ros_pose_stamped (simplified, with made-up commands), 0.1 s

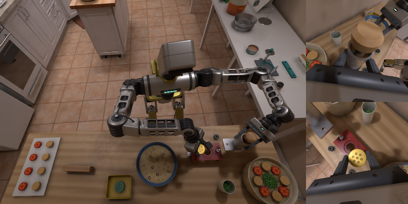R 436 92 148, 30 39 -87, 79 -61 0, 53. L 442 284 191, 33 -75 -58, -91 -41 0, 51. Base. Camera 559 -128 911, -49 2 -87, 13 99 -5
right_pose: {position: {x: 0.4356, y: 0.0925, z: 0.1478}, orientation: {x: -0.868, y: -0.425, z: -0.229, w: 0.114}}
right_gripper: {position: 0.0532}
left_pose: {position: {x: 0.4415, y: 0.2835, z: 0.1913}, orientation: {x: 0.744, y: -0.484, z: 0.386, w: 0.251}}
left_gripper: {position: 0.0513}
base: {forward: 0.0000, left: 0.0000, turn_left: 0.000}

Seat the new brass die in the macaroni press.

right_pose: {position: {x: 0.4451, y: 0.1382, z: 0.1451}, orientation: {x: -0.864, y: -0.430, z: -0.234, w: 0.117}}
right_gripper: {position: 0.0439}
left_pose: {position: {x: 0.4409, y: 0.2839, z: 0.1930}, orientation: {x: 0.743, y: -0.484, z: 0.387, w: 0.252}}
left_gripper: {position: 0.0353}
